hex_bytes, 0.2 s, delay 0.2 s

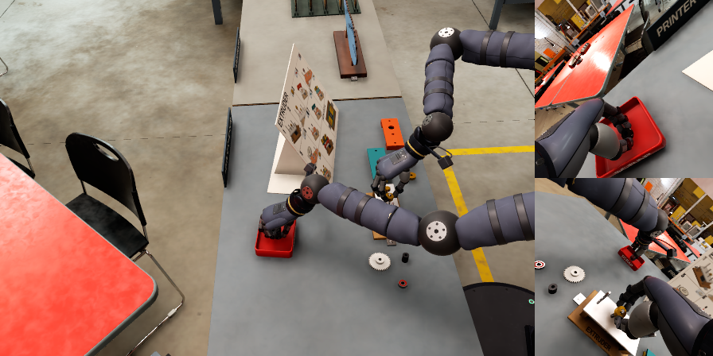R 256 983 918, -1 100 -3, -99 -2 -16, 13, tips 14 32 124, 23 59 125, 5 59 125, -10 43 56, -22 42 51. L -47 1065 871, 0 100 0, 99 0 -12, 13, tips 14 -32 124, 23 -60 125, 6 -60 125, -10 -43 56, -22 -42 50. Base. Camera 1923, -5 70 71, 100 7 0

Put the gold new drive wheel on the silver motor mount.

7FE800846800800800FFF800800800800800800800800800800800800800800800800800800800800800FFF800800800800800800800800800800800800800800800800800800
